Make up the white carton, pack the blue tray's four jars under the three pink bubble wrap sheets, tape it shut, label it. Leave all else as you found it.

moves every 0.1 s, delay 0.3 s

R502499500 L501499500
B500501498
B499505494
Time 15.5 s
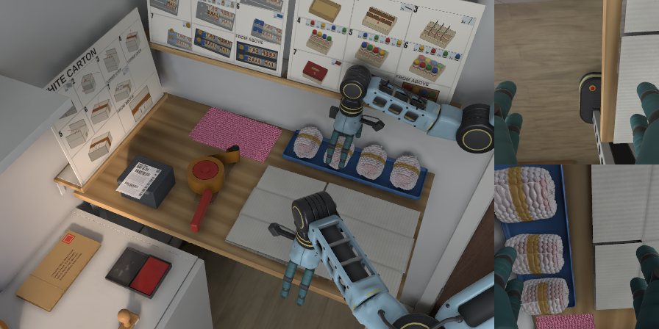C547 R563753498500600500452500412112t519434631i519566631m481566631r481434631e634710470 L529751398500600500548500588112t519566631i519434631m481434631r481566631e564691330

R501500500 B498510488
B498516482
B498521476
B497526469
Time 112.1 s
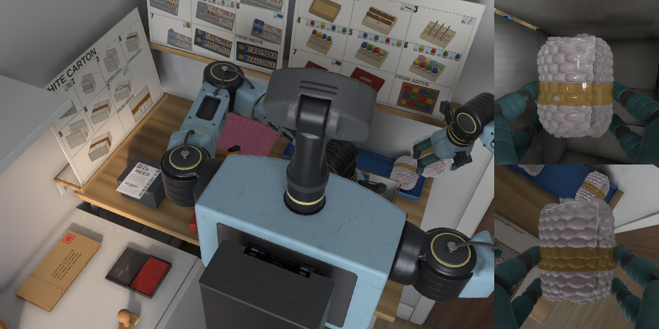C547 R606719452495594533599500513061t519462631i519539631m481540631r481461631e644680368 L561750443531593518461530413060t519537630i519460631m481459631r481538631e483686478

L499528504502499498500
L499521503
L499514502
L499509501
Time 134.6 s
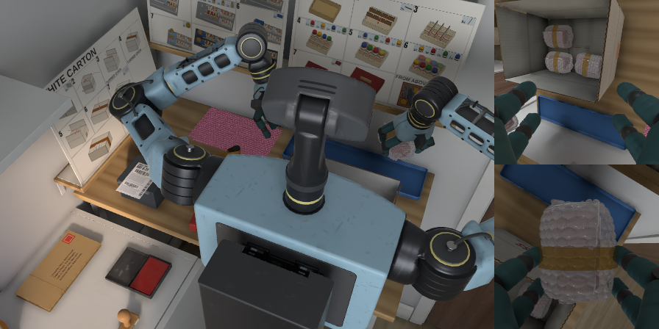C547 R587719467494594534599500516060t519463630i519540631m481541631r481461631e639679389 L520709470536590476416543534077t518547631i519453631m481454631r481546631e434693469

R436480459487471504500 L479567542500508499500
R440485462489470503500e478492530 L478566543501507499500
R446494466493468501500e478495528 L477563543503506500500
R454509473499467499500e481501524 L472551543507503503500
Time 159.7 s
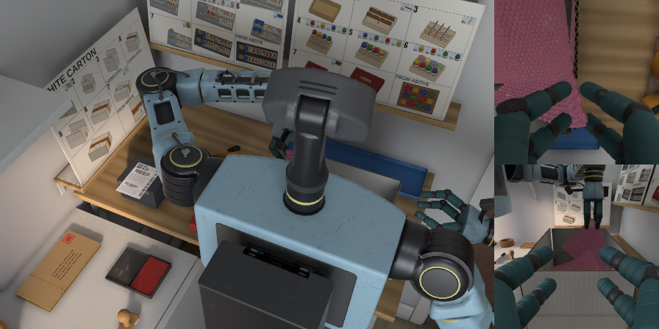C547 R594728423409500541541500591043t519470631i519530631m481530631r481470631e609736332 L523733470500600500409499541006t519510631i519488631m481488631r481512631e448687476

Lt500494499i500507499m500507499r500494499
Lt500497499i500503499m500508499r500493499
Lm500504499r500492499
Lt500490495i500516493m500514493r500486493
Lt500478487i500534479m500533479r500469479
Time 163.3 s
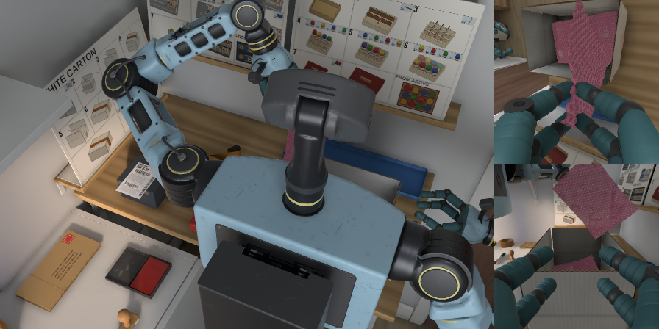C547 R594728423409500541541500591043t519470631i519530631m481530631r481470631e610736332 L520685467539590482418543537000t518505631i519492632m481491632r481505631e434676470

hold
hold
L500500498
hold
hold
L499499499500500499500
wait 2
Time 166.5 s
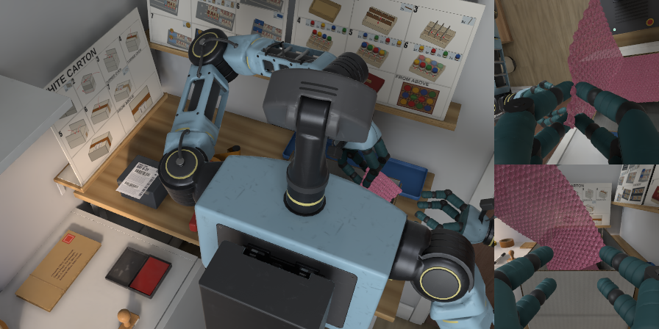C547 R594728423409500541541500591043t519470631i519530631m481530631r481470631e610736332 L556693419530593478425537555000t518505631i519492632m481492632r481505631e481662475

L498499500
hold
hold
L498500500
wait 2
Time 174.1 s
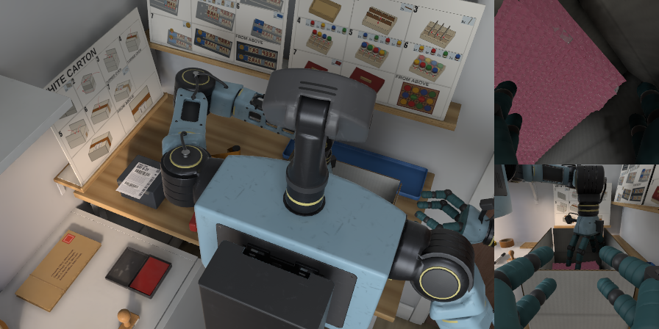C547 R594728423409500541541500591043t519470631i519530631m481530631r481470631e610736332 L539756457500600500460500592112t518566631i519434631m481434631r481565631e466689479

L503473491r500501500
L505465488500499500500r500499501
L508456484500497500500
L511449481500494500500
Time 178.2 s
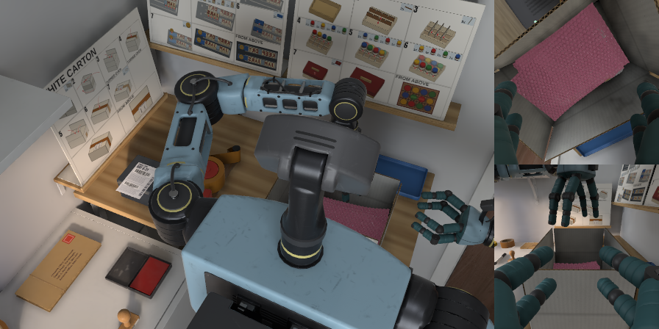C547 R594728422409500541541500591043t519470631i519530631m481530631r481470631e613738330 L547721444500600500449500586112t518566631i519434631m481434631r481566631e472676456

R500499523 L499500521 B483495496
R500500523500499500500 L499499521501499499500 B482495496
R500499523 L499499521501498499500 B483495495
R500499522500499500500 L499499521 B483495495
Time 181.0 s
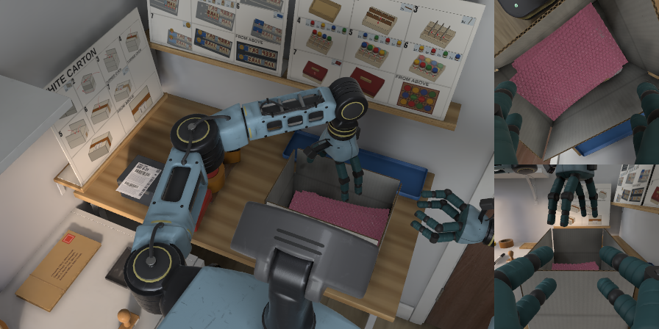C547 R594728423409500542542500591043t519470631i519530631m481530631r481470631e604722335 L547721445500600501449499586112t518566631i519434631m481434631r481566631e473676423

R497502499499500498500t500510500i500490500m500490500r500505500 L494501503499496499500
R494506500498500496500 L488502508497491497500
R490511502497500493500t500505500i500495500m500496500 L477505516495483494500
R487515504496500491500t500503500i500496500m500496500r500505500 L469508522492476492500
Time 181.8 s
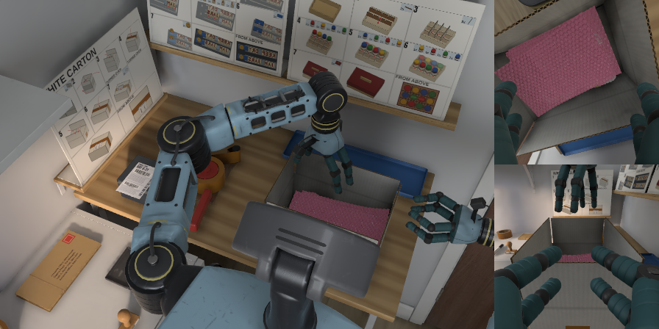C547 R591732425409509541542500591026t519479631i519521631m481522631r481476631e604723334 L539723451507600495433509573112t518566631i519434631m481434631r481566631e466678425

R487509504497500493500t500499500i500501500 L488521510494484492500e484511499
R487503504498500495500m500502501 L501523502495491493500e493510499
R484500506498501496500i500501500m500501500 L513521494496497494500
R480500508497500495500 L521517489497499494500
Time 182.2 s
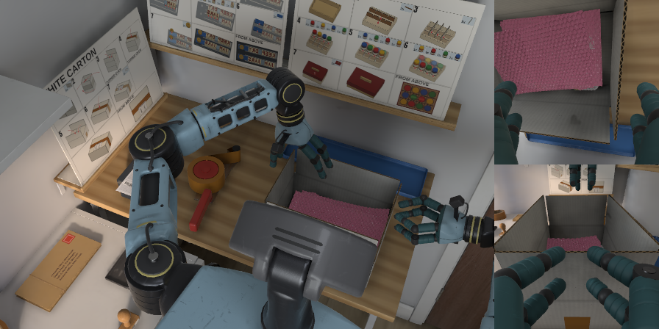C547 R585739428412525541542500591022t518481631i519519631m481519631r481481631e603724334 L528729460524597488414526544112t518566631i519434631m481434631r481566631e451684424

R474503509496500493500 L527513486498500493500
R470506508496500490500i500501501 L530511486498500493500
R470512506495500489500i500501501 L530514489498500494500
R472518502495500489500 L530518492498500495500t501497501r500497501
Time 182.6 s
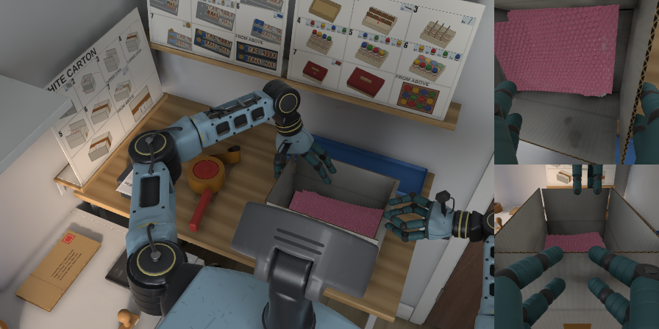C547 R580740430414530541543500590023t519480631i519519631m481520631r481480631e602725334 L533735458530594485415533540112t518567631i519434631m481434631r481566631e451687424

R477523498494499489500 L528523496
R482526495495500489500 L526527500500500499500t500496501r500496501
R488525493495500490500m500497500 L522529502501501501500t499496501r500496501
R492522493495500492500 L519530503503501504500t499496502r500496502
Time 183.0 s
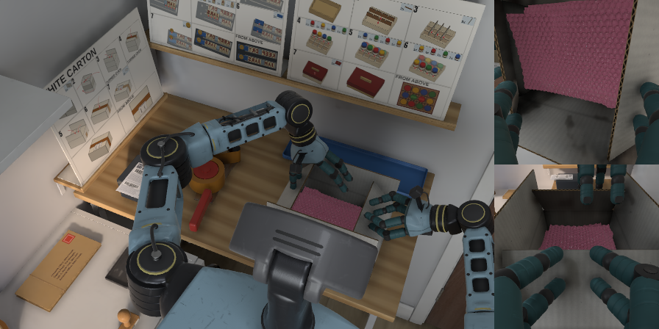C547 R571744432419543539543499590024t519480631i519520632m481522631r481480631e600725336 L543740454535592483416539539112t519569630i519434631m481434631r481569630e457690424

R496518493496499494500m500496500 L514526502505500508500t499496501r500496502
R498514494497499496500 L511522500507500511500t499497501r500496502
R499510496m500495499 L507516499506500511500
R500507497 L504510498505500509500t500501500e519494497
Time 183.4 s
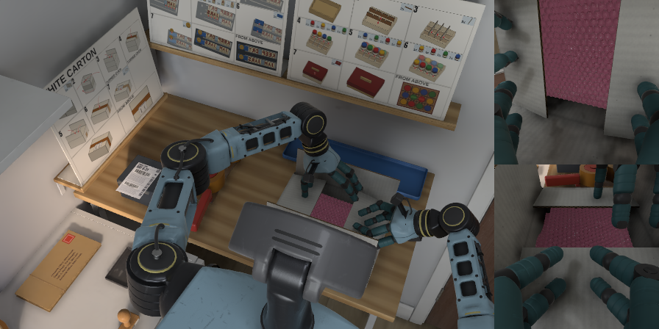C547 R566752430425555536543499590025t519480631i519521632m481522632r481481631e600727334 L550749455532593484415536539112t519566631i519434631m481434631r481567631e466694424

Rm500494498 Lt500502500e511497498
Rr500499501 L500502499
Rm500496499
Rm500500501r500498501 Lt500502499
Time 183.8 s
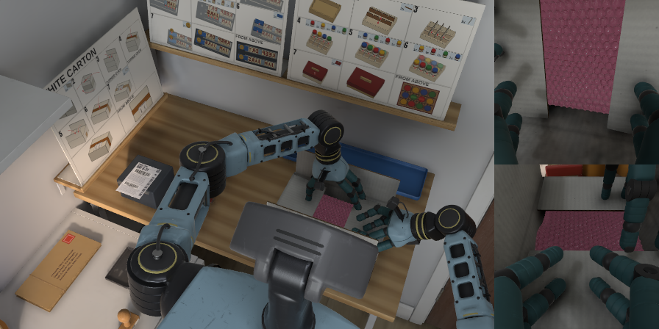C547 R566755430426557535542499591025t519480631i519521632m481521631r481481631e599728334 L552755456519598491411522541112t518564632i519434631m481434631r481566631e475694423

Rm500502501
Rt500494501i500505500m500509501r500491501 L500501499500501500500
R501499499t500482500i500517499m500523500r500476500 L500503499501501502500
R502496499500501501500t500472500i500529500m500539498r500459498 L501505499503501505500r500498500
R505491498501501502500t500465499i500536499m500552493r500446492 L502510498504501509500
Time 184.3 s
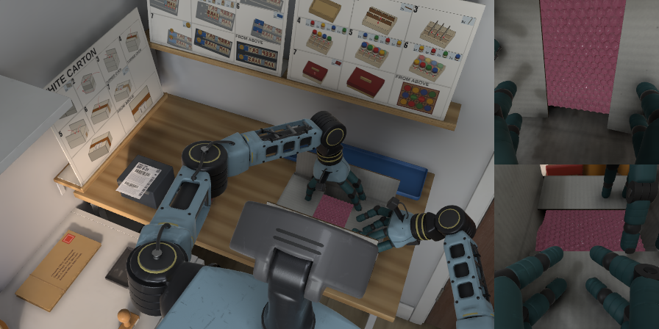C547 R566755429426557535542500591026t519479631i519521632m481518631r481481631e599728334 L553755455518598491411520541112t518566631i519434631m481434631r481565632e476693423

R507486498502501504500t500470499i500532499m500551488r500447486 L504513497505501512500r500499500
R509479499503500505500t500482499m500539486r500466489 L504516497504501513500t500499500
R510472501503500507500m500514496r500489498 L503516498502500511500
R515463501504500509500m500490506r500498501 L501515499499500508500
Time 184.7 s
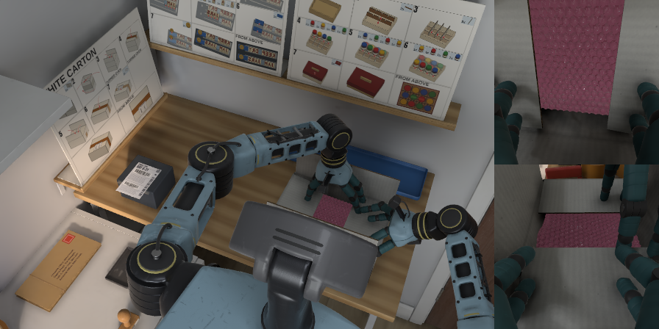C547 R567753429425556536543500590088t519446632i519551632m481559630r481438629e600728334 L553757455511599494410512543112t518567631i519434631m481434631r481565631e479693422

R520457499505500511500i500501500m500482510r500502502 L500513499498500505500m500501501r500499501
R530453494506499511500r500508504e514486501 L499510499497500503500
R537453488505498509500m500491503r500510504 L499508499m500503501
R541460479504496504500 Lm500503501r500496502
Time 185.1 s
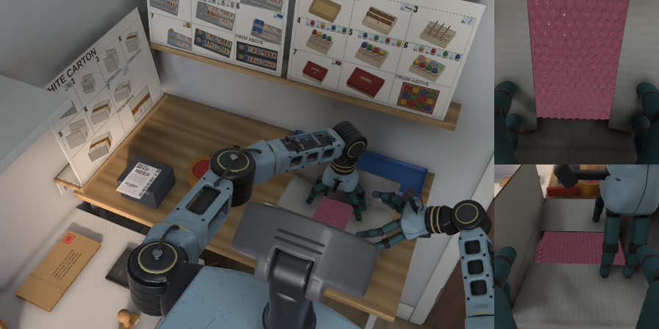C547 R571743430421548538543500590112t519434631i519566631m481578626r481423626e601726334 L554762455498600496410500543112t518566631i519434631m481432630r481567630e489694418

R537470471502495499500m500498501r500505502 Lr500495502
R516482466502495495500 Lm500503501
R490491465502496495500 Lm500504502r500494503
R461499466503497496500 Lr500493503
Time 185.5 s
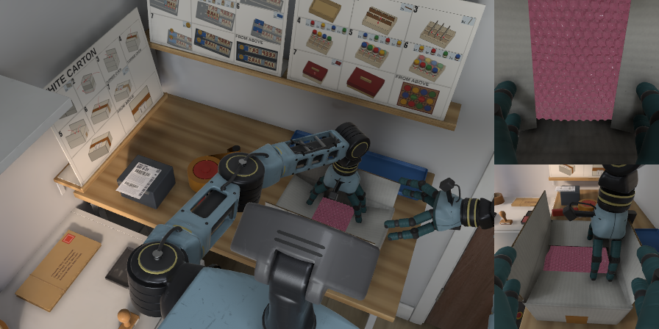C547 R584728425416539539541498591112t519434631i519566631m481566630r481432630e607722332 L554763455497600495410499543112t518565631i519434631m481432630r481569630e493695416

R441503468504498498500
R430505469505498500500 Lm500505502r500492503
R426505469505499501500
R425505469505499501500 Lr500491503
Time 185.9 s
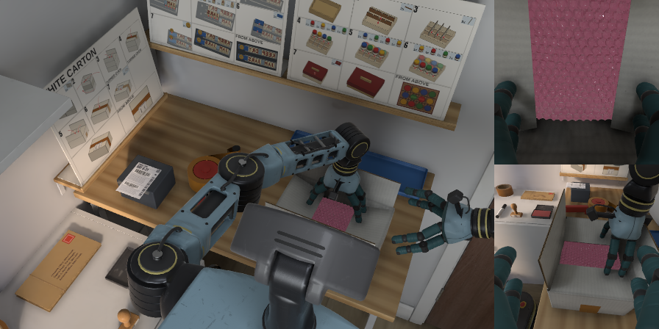C547 R580725413418543537538493592112t519434631i519566631m481566631r481433631e611724323 L554763455497600495410499543112t518565631i519434631m481432631r481569630e493695416

R425504469505499501500 Lm500506502
R427505470505499501500 Lr500490503
R432506472503500500500 Lm500507502
R450511480497502496500
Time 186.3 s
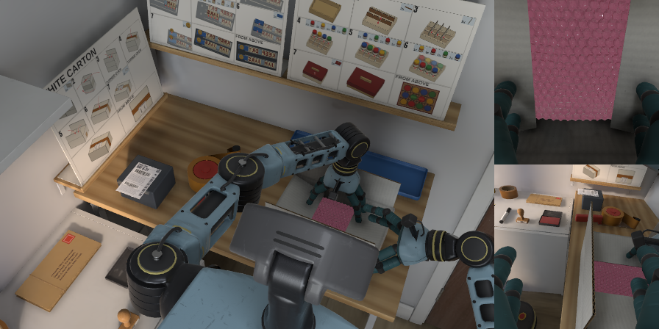C547 R552727401418541540537486592112t519434631i519566631m481566631r481434631e605736310 L554763455497600495410499543112t518565631i519434631m481432630r481568630e493695416

R472515490490505492500 Lm500508503r500489504
R499518504483508488500
R518518515480509487500 Lr500488504
R524513524483508490500 Lm500508503
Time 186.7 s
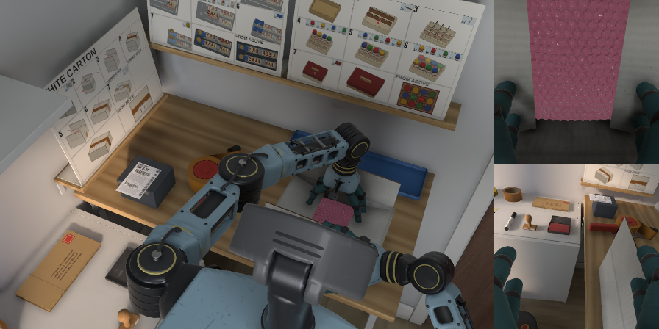C547 R534729394419543541538485591112t519434631i519566631m481566631r481434631e601739306 L554763455497600495410499543112t518565631i519434631m481433630r481568630e493695416

R522507527490507495500
R516503529497508500500 Lr500487504
R512502530501510503500 Lm500509503
R511506530504511505500 Lr500487505
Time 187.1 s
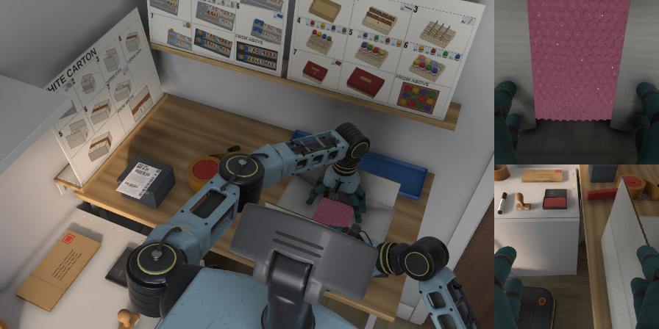C547 R539735399430561537546499589112t519434631i519566631m481566631r481434631e603736314 L554763455496600495410499543112t518565631i519434631m481433630r481568630e493695416

R509511530505512507500m500508497
R507517528506512507500m500512496 Lm500508503
R504523525506512507500m500515495 Lm500507503
R501527518507512507500m500516494 Lr500490503
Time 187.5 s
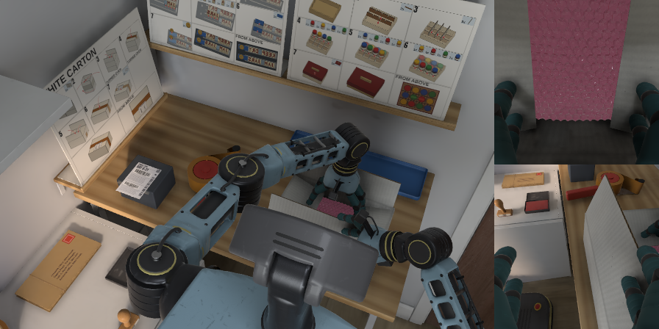C547 R544736408432558545556500583112t519434631i519566631m481556634r481434631e602735318 L554763455497600496410499543112t518565631i519434631m481434631r481565631e493695416

R499531512507512507500m500517493 Lr500491503
R497531506507513507500m500516493
R496530501506512506500
R496523498505510505500m500510495 Lm500506502r500493502
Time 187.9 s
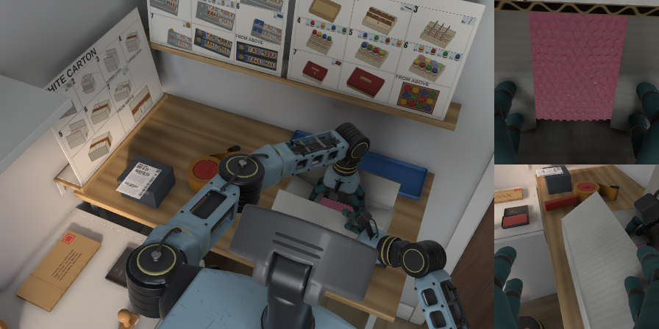C547 R545743416435548558567500575112t519434631i519566631m481562633r481434631e598740314 L554763455497600495410499543112t518565631i519434631m481435631r481564632e493695416

R496517497503507504500m500506497
Rm500502499
Rm500499501 Lr500494502
Rm500496502
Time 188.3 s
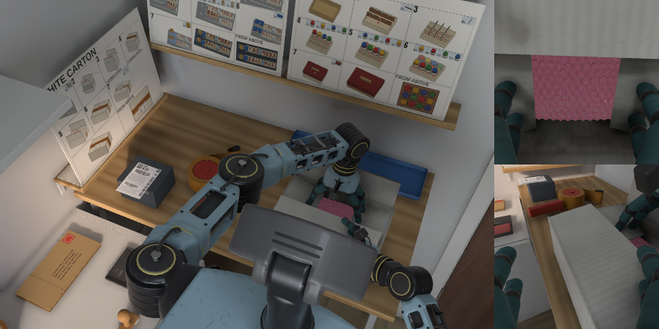C547 R544752417440538571576499565112t519434631i519566631m481575627r481434631e591745305 L554763455497600495410499543112t518565631i519434631m481435632r481564632e493695416

R500503499499501501500m500494503 Lm500505502
Rm500492504 Lr500495502
Rm500490504
Rm500489505
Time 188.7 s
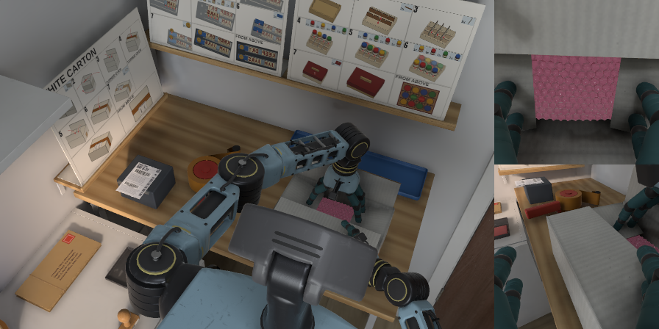C547 R544753417441537572577499564112t519434631i519566631m481576627r481434631e591746304 L554763455497600495410499543112t518565631i519434631m481435632r481564632e493695416

Rm500488505 L498504500
Rm500488505 L497496499500501499500m500504501r500495501
Rm500487505 L498484498501501499500r500496501
Rm500487505 L498462496504501497500m500503501e479479514
Rm500487505 L499443495506501496500m500501500r500499501e474470513
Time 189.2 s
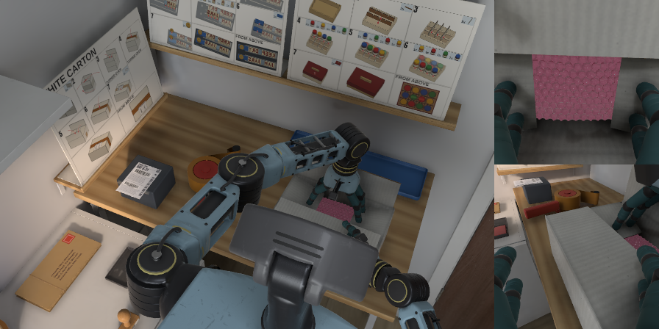C547 R544753417442537572577498563112t519434631i519566631m481572629r481434631e590746304 L554763455497600495410499543112t518565631i519434631m481435632r481565632e493695416

Rm500487504e499499500 L500430497509501494500m500499499e475465512
Rm500487504 L503429503511501494500m500496499r500503499e482466506
L511439518514501493500m500496499r500504498
L518455534514500493500
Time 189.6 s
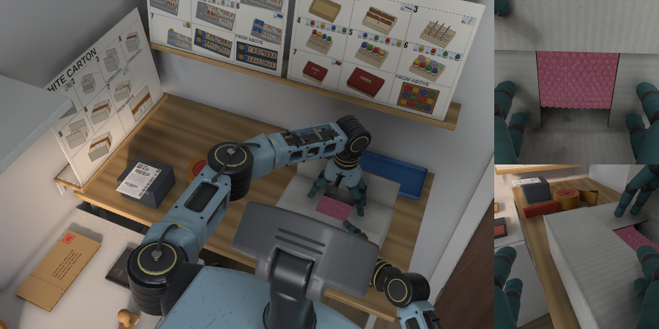C547 R545753417442537572578498563112t519434631i519566631m481569630r481434631e590746303 L555753454499600500410499544112t518565631i519434631m481439633r481562633e486689420

L523480543511500494500m500498499
Rm500491503 L522501542507500496500
L513517525r500501500
L502523506
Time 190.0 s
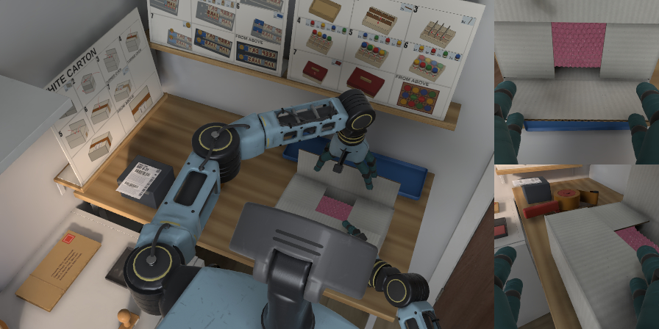C547 R544753417442537572578498563112t519434631i519566631m481565631r481434631e590746303 L558731460507599515411500545112t518566631i519434631m481435632r481565631e483679421

Rm500493503 L492521487500500500500
L485516476498500501500
Rm500494502 L483514470496500502500t500501500e473503512
R497502499 L483517470495500502500e477504510
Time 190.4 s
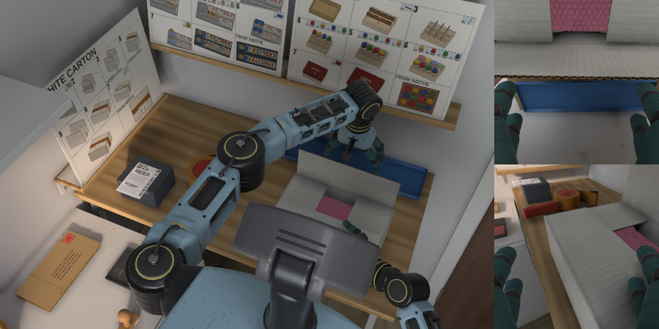C547 R545753417442537572578498563112t519434631i519566631m481563632r481434631e590746303 L564734470510597520411500545112t518566631i519434631m481434631r481566631e493681417

Rm500494502 L485523473495500503500
Rm500495502 L488528477495500503500
R498502499m500495502 L491533484495500503500t501499501
Rm500495502 L494535490495500503500
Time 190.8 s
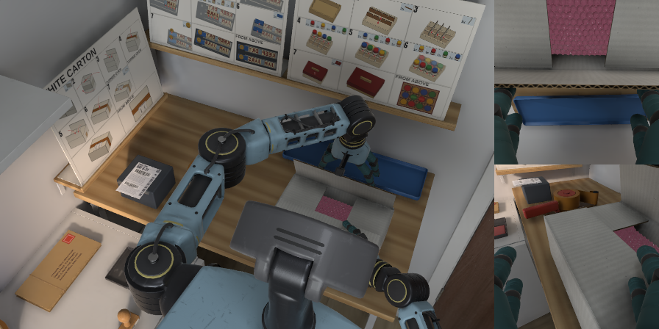C547 R544753417442537572578498563112t519434631i519566631m481564632r481434631e590746303 L559739462509598518411500545112t518567631i519433631m481434631r481566631e484683421

Rm500495502 L497534496495500502500t501498501i500502501
L499529500t501497501i500503501
R499501500m500496501 L500520501498501501500t501497501
R499499500498499501500 L500509502i500504501
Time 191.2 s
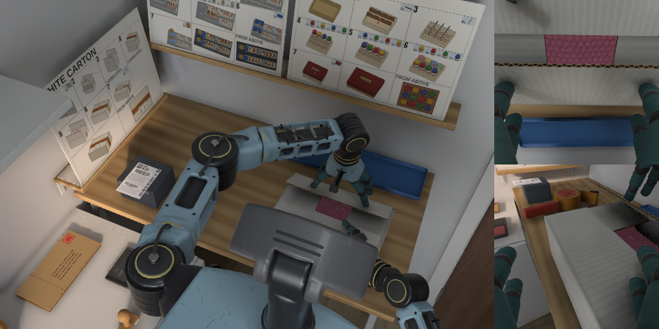C547 R544753417442537572578498563112t519434631i519566631m481565632r481434631e590746303 L556749455506599512410500545112t518568631i519432630m481434631r481566631e481687422

R501493499496496499500 L500495501501500499500t500496501
R503484498495493497500m500497501 L500483501503500498500t499496501i500504502
R504472494493489494500 L501469503504500497500i500504502
R503463490492486492500 L503460507505500497500i500504502e497479503
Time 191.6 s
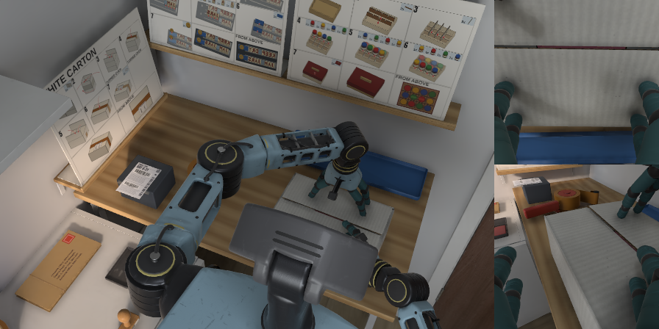C547 R544753417442538572577499563112t519434631i519566631m481565632r481434631e590746304 L556755455504600509411500545112t520568631i519432630m481434631r481566631e483690421

R500456484492486492500m500501500 L505452510505500498500t499498501
R497455481493488494500m500503499 L506449511504500498500i500501500
R495461481495491496500m500504498 L505454509t500501500i500498499
R494470484 L503464506t500502499
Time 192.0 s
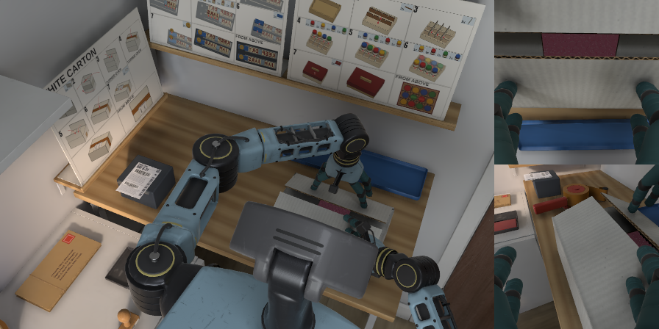C547 R545744415437548561569499573112t519434631i519566631m481561633r481434631e598741312 L557745457507599514411500545112t519564631i519436632m481434631r481566631e481684422

R495483490499497499500 L501478503
R497492495
Rm500501500
L499499499
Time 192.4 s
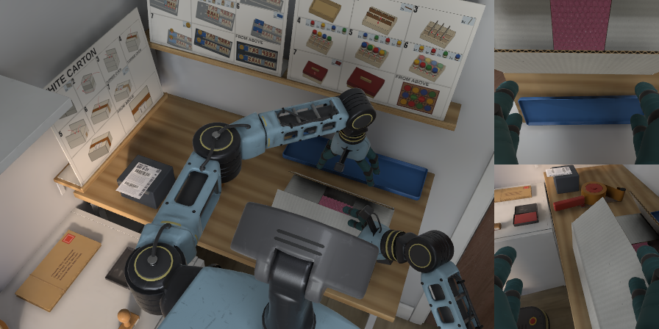C547 R545732410434554552562500578112t519434631i519566631m481565631r481434631e601737316 L558731460508598516411500545112t518565631i519435631m481434631r481566631e483679421

hold
hold
hold
L499500498
R500500498
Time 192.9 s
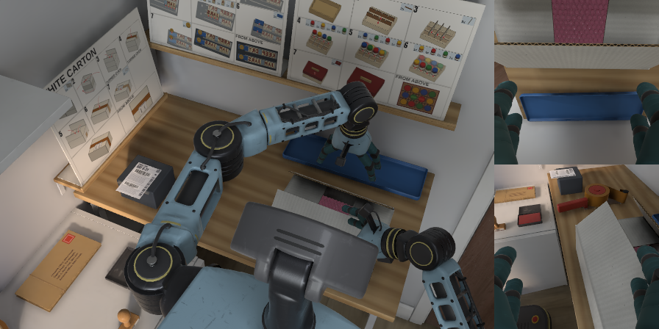C547 R544730409433554551561500579112t519434631i519566631m481566631r481434631e602737317 L558729461508598516411500545112t518566631i519435631m481434631r481566631e483678421

hold
hold
L500499498
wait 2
L493500500500495500500t500487500i500512500m500512500r500488500
L484500501499488500500
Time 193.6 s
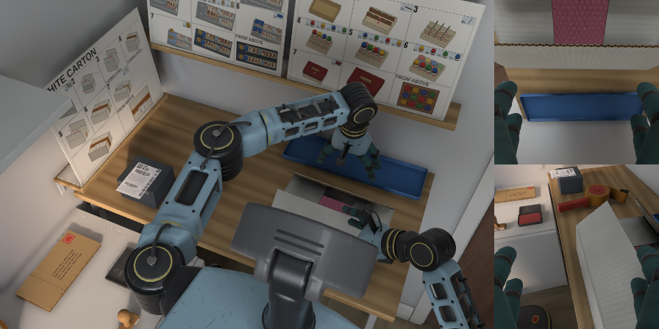C547 R544730408433554551561500579112t519434631i519566631m481566631r481434631e602737316 L558729461508598516411500545112t518566631i519435631m481434631r481566631e483678421

L471500504498477500500t500488500i500511500m500512500r500489500
R499498500 L460500507497468500500t500488500i500510500m500511500r500490500
R497493505497501500500 L452501509496462500500t500488500i500511500m500511500r500489500e470499507
R495485513494503501500 L448502509495458500500t500489500i500511500m500511500r500489500e466497505
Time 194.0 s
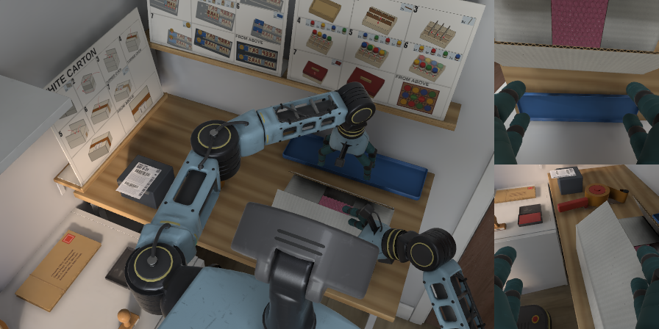C547 R544730408433554551561500579112t519434631i519566631m481566631r481434631e602737316 L556729461507598516407500537094t518554631i519444632m481444631r481556632e482678422

R491476525490507501500 L446502509495456499500t500495500i500510500m500510500r500490500
R488469536487512500500 L445502509495455500500t500497500i500504500m500504500r500496500
R485470544486517496500 L445501510494455500500i500504500m500504500r500496500
R484476547488521493500 L446501509493455500500t500497500m500503500
